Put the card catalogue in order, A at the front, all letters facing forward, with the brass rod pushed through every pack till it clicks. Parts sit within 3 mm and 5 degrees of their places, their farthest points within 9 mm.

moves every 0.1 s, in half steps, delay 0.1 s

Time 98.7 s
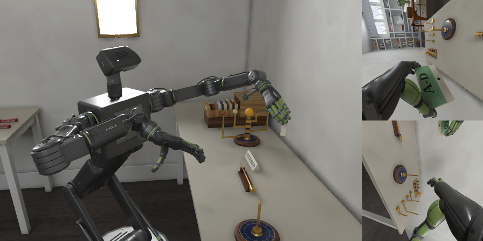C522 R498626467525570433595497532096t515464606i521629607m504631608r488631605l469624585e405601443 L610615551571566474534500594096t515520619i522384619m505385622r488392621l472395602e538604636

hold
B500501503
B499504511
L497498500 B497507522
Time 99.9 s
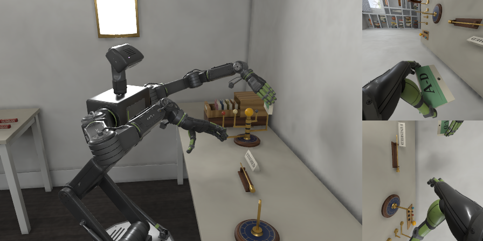C522 R528626509544570443581497559096t515464606i521629607m504631608r488631605l469624585e446601459 L609615622575566497505500600096t516520619i522385619m504385622r488392621l472395602e515604682

B489523576
B489523574
B489521570
B490520563
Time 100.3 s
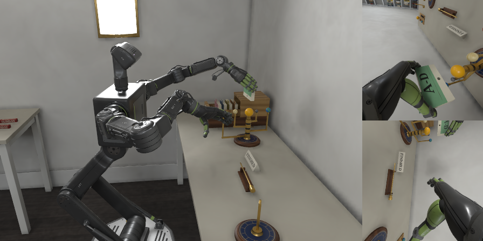C522 R541626546556570455565498576096t515464606i521629607m504631608r488631605l469624585e473601478 L594615675574566514481500598096t516520619i521385619m505385622r488392621l472395602e488604712

B492517556
B494514547
B495511537
B496508525
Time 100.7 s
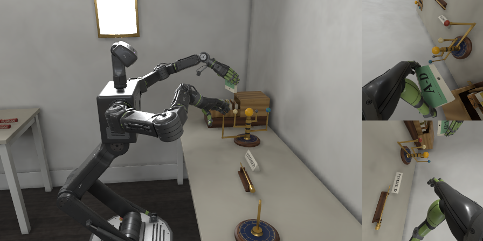C522 R545626576563570465551498586096t515464606i521629607m504631608r488631605l469624585e490601497 L574615712570566527465500594096t516520619i521385619m505385622r488392621l472395602e464604729

B498505514
hold
hold
Lm501514503
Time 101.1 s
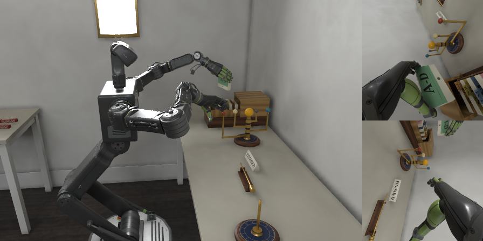C522 R545626584564570468546498589096t515464606i521629607m504631608r488631605l469624585e494601503 L568615722569566530460500592096t516520619i521385619m505385622r488392621l472395602e457604734

hold
hold
L487508509500502500500
L474522519500506500500
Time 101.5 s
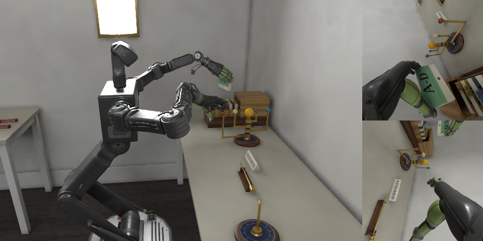C522 R545626584564570468546497589096t515464606i521629607m504631608r488631605l469624585e494601503 L568615722569566530460500592096t516520619i521385619m505385622r488392621l472395602e457604734

L458538535500512500500
L446554548500518500500
L437564560500522500500
L434568562500524500500
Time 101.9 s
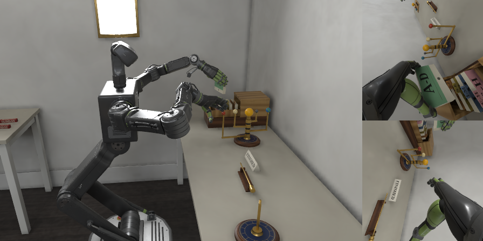C522 R545626584564570468546497589096t515464606i521629607m504631608r488631605l469624585e494601503 L560624729571566524468500595096t516520619i521385619m505385622r488392621l472395602e449609737

L439566556500524500500t496490503i499514505
L450560548500522500500
R499500496 L473552531501514502500
L493542515
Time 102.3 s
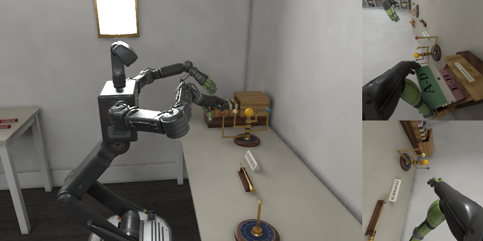C522 R545626584564570468546497589096t515464606i521629607m504631608r488631605l469624585e494601503 L547638741575566511485500599096t515520619i521385619m505386622r488392621l472395602e440615740

L501524502
L500508500
L499500498500500500500
hold
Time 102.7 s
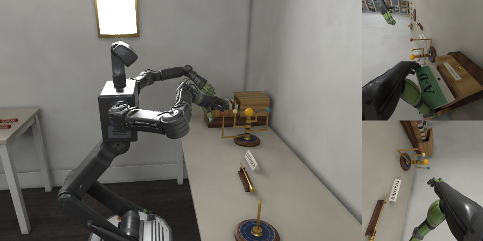C522 R545627584564570468546498589096t515464606i521629607m504631608r488631605l469624585e494602503 L547645743575566510487500599096t515521619i521386619m505386623r488392621l472395602e441616740

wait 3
Lt498489503
L498494497
hold
hold
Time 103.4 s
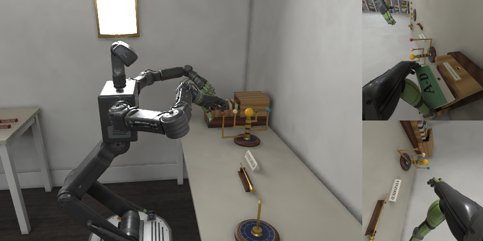C522 R545626584564570468546497589096t515464606i521629607m504631608r488631605l469624585e494601503 L547645743575566509487500599096t515521619i521386619m505386623r488392621l472395602e441616740

hold
L509510491499502498500
L518522487500504497500e519500496
L520528486500506497500e523502494
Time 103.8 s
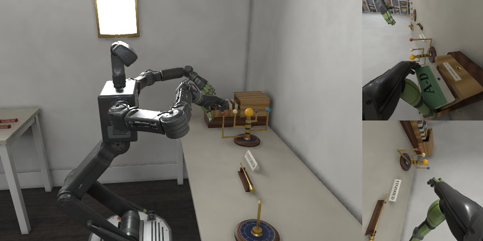C522 R545626584564570468546497589096t515464606i521629607m504631608r488631605l469624585e494601503 L548647742575566508488501599096t515521619i521386619m505386623r488392621l472395602e442617740

L513526491e518512494
L505528494499502498500e510510497
L500524497e506506498
L496524498e502510499
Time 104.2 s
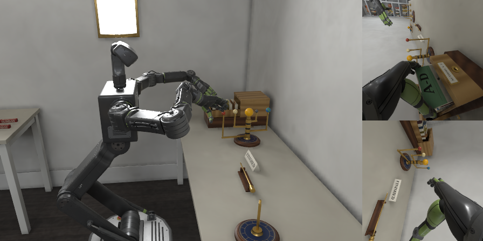C522 R545627584564570468546498589096t515464606i521629607m504631608r488631605l469624585e494602503 L551654741576565506491501600096t515521619i521386619m505386623r488392621l472395602e445618739

L498526497
L498530497t499489503
L499532498
L497528500
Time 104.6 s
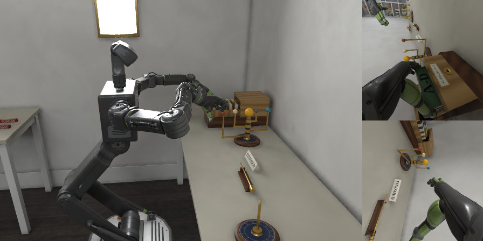C522 R545627584564570468546497589096t515464606i521629607m504631608r488631605l469624585e494601503 L551660741576564506491501600096t516521619i521386619m505386623r488392621l472395602e445620738

L496520498
L498506497
hold
L499500498
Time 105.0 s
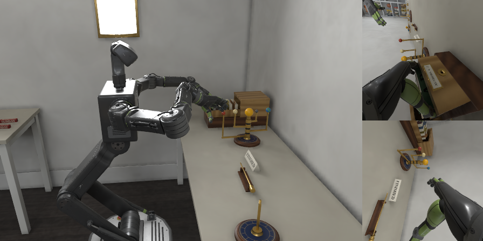C522 R545626584564570468546497589096t515464606i521629607m504631608r488631605l469624585e494601503 L551664741576564507491501600096t515521619i521386619m505386623r488392621l472395602e446622738

hold
R499498498
Rt500502502i499497503m500492503r500499501
Rt501509508i496490510m500461507r499476509l500495505
Rt502516513i495482515m501428491r500433502l503463521
Rt500520514i495480514m502427467r501419476l507427507
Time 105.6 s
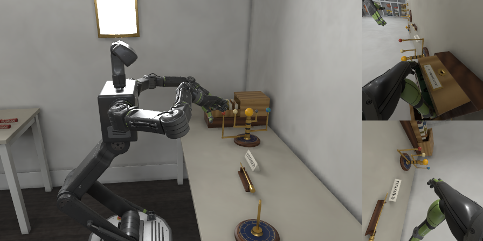C522 R545626584564570468546497589096t515466609i520627610m504618612r488625608l470623586e494601503 L551664741576564507491501600096t515520619i521385619m505386623r488392621l472395602e446622738

Rt500516509i497484508m502453460r503438453l509423473
Rl506453457
Rt500504502m501496491r501494480l502488468
Rm500499498l500500487
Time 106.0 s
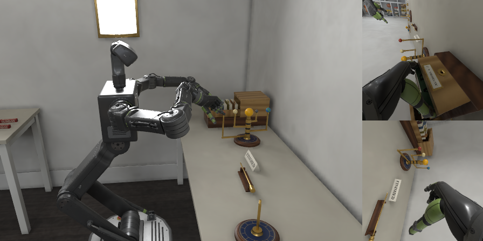C522 R545626584564570468546497589074t516486622i515606623m506544576r490541572l478539573e494601503 L551664741576564507491501600096t515520619i521385619m505386623r488392621l472395602e446622738

Rt499507502i500494502r500500498l501500495 Lt498490503i499512504m500512502
R504508485501502502500t499514502i500482502 Lt500496501i499505502m500505501
R512520469503506505500t499514501 L498498497t500501500i500499500m500499500r500499500l500499500
R525532453510516517500t500510500i500489500 L498496497t500503498i500497498m500497498r500497498l500497498
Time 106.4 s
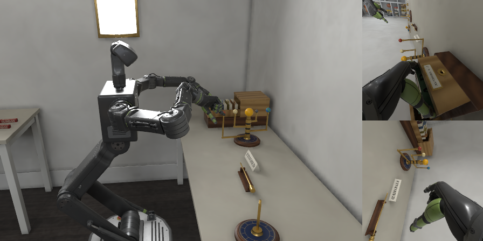C522 R546627583564570468547497588063t515493624i515598626m506543575r490540566l479539560e494602502 L551664741576564507491501600096t514521619i521385619m504386622r488392621l472395602e446622738

R533540442517526527500i500491500 L496494498t501504497i500496497m501496497r500495497l500495497
R535544436523532533500i500496500 L488482496t502510492i500487488m500490490r500482487l499485487
R534544434529536534500t500502498i500496500 L479464495t497515485i501485486m500486487l498483484
R532542435530536532500t500508499i500497499 L463436489t500510491i500490491l498487487
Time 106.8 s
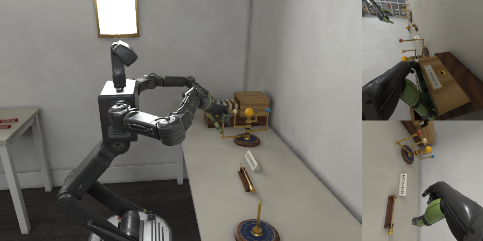C522 R552636572544584468562498579045t515504625i515583626m506543575r490540566l479539560e490607497 L550663741576565506491501600096t516527615i521379615m505380618r488385616l472389597e444621739

R532542435531536530500t500502500i500498500 L447414481t500504495i500497498m500494495r500493494l498493492
R534544434534536527500t501508500i501491499m500500498r500500498l500501498 L440404467500502500500t501500500i500501502m500499499
R533546432536536523500t500501500i500499500m500500499r501500500l500501500 L441408449500506500500
R533546432538536522500t500509500i500493500m500500499r500500499l500500499 L448428424500508500500
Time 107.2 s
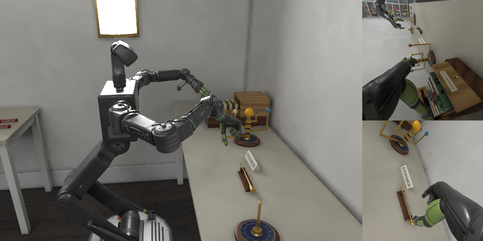C522 R559647558515597482581498558038t515509624i515579625m506543574r490540566l479539560e486612493 L540647737576564506491501600096t515537606i521369606m504369608r488370605l469375583e432616741

R533546432538536519500t500502500i500504500m500500501r500500501l500500501e477516482 L458448403500508500500
R532548431539536517500i500503500 L463464389500508500500
R530548432542536514500t500499500 L461472383499508498500
R527548431543536511500 L459474380499508498500
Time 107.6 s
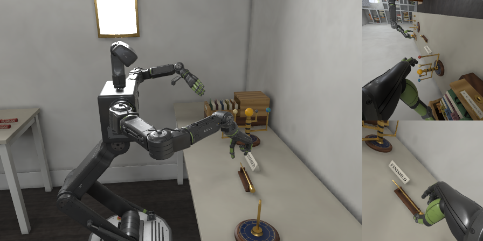C522 R566657545498600510594499534032t515514624i515579625m506543574r490540566l478539560e481616489 L531635717576564503497500600096t515536606i521370607m504369608r488370605l469375583e423613742

R527548434543536509500 L459476380498510501500
R526554437541534505500 L463476386498510501500
R527562444536532502500 L466476394499508498500
R519560464524522500500 L471478415499506498500
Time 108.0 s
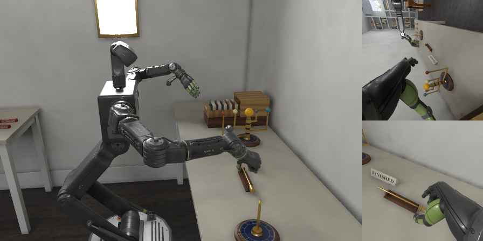C522 R572668532497591542600500507033t515514624i515580625m506543574r490540566l478539560e477623487 L523630691576564498503500600096t515536606i521370607m504369608r488370605l469375583e422613742

R511552487512510499500 L477484440
R503534500 L487490468
R501514504 L494494487
hold
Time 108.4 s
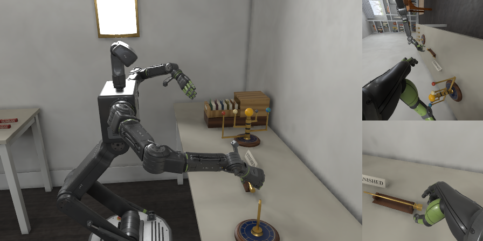C522 R576680527502585553600500497033t515514624i515580625m506543574r490540566l478539560e477628488 L518627677577564496505500600096t515536606i521370607m504369608r488370605l469375583e425613742

L497498500
hold
R497498500
hold
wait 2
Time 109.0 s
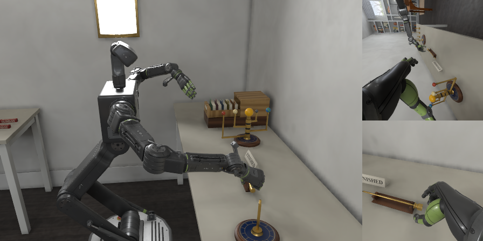C522 R576681527502585552600500497033t515514624i515580625m506543574r490540566l478539560e477629488 L518627676577564496505501600096t515536606i521370607m504369608r488370605l469375583e425613742

R497498502 L498500504
hold
R498498501
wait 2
R503506505t500506500i500495500
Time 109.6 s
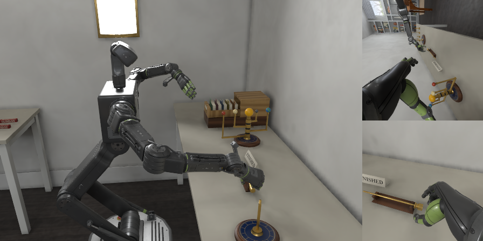C522 R576681528502585552600500497033t515514624i515580625m506543574r490540566l478539560e477629488 L518627676577564496505501600096t515536606i521370607m504369608r488370605l469375583e425613742

R509518509501500502500
R508528511i500495500
R505530511t500504500i500495500
R501528512502500499500t500504500
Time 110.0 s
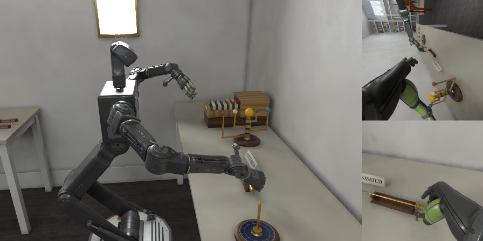C522 R578684529501585553600501497026t515519625i515576625m506543574r490540566l478539560e479631490 L518627676577564496505501600096t515536606i521370607m504369608r488370605l469375583e425613742

R500522510t500502500
R499512506t500509498i501491498m500500498r500500498l501500498
R498504504t500504499i500496499m500500499r499500500l501500500
R498500501t501511498i501490498m500500498r500500498l500500498
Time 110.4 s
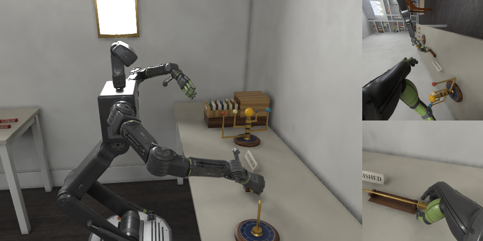C522 R578690531502585553600500497019t515523624i516571625m506543574r490540566l479539559e480633492 L518627676577564496505501600096t515536606i521370607m504369608r488370605l469375583e425613742

Rt499496501i499504501m500500501r500500501l500500501
Rt499495501
R498498501m500500502
Rt500505500i500496500
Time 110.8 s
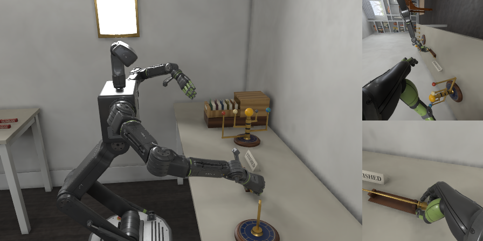C522 R578690531502585553600500497016t515525624i515569625m506543573r490540565l479539559e480634492 L518627676577564496505501600096t515536606i521370607m504369608r488370605l469375583e425613742

Rt500512500i500489500
Rt500512500
Rt500504500
Ri500499500
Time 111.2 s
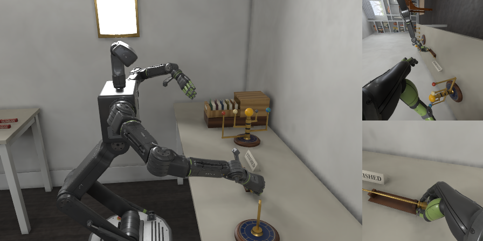C522 R578690531502585553600500497006t515532624i515562625m506543574r490540566l479539560e480634492 L518627676577564496505501600096t515536606i521370607m504369608r488370605l469375583e425613742

Rt501501499i500498499m500500499r500500499l500500499
Rt501504499i501497499m500500498r500500498l500500498
Rm500500497
Rr500501498l500500498
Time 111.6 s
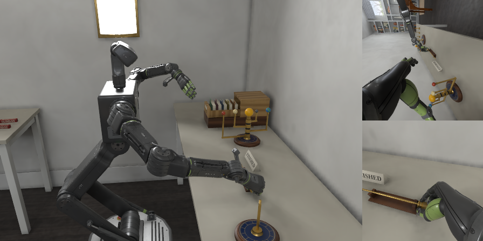C522 R578690531502585553600500497005t515532624i516562625m506543573r490540564l478539558e480634492 L518627676577564496505501600096t515536606i521370607m504369608r488370605l469375583e425613742

Rm500500498
hold
Rt501505499i500495499
Rt502510497i501490497m500500499r500500499l501500499
Rt502515495i502485495m500500497r500500497l501501498
Ri502486496
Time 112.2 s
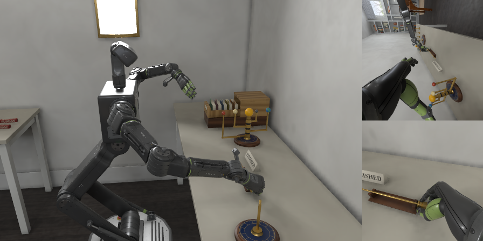C522 R578690531502585553600500497004t515533624i516561625m506543570r490541563l478539557e480634492 L518627676577564496505501600096t515536606i521370607m504369608r488370605l469375583e425613742

Rt501508498i501492498m500500497r500500497l501501498
Rt502506498i501494498m500500497r500500497l500500498
Rm500500497l500500498
Rr500501498l500500498
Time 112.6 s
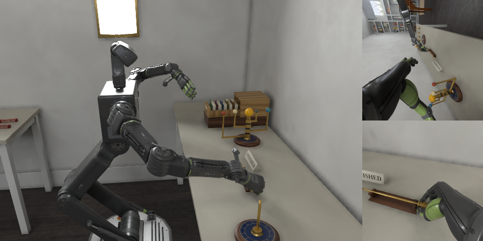C522 R578690531502585553600500497004t515534624i516560625m506544567r490541559l479540554e480634492 L518627676577564496505501600096t515536606i521370607m504369608r488370605l469375583e425613742

Rt501507498m500501498l500501499
hold
hold
R498492501
R497488500
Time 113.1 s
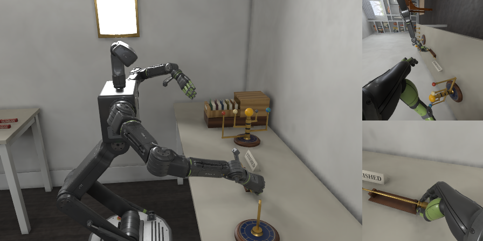C522 R578690531502585553600500497004t515533624i516561625m507545564r490542558l478541552e480634492 L518627676577564496505501600096t515536606i521370607m504369608r488370605l469375583e425613742

R499484498
R500480500
R498466501
R496448501t502509498i501492498r499501499l500500499
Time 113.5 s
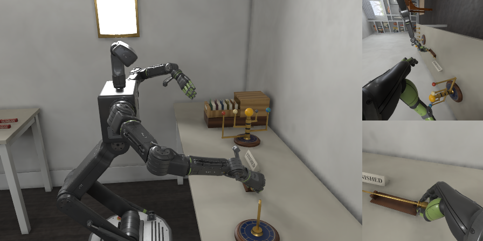C522 R578687531502585553600500497004t515533624i516561625m507545564r490542558l478541552e480632491 L518627676577564496505501600096t515536606i521370607m504369608r488370605l469375583e425613742

R492418503t502510497i501490497m500500499
R489394508500496500500t502512496i501488496
R485380513500484503500t502513496i502486495r500501499e500456493
R481380518501470504500t502514496i503485495e515460504
